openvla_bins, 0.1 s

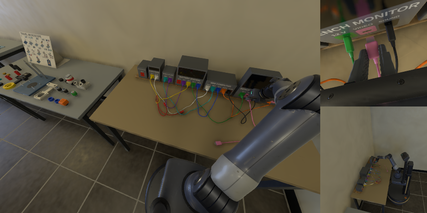R 597 -49 709, 15 17 97, 96 23 -18, 20. Base. Camera 593, 0 -61 -79

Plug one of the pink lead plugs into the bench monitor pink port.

128 126 129 128 128 128 1 128 128 128
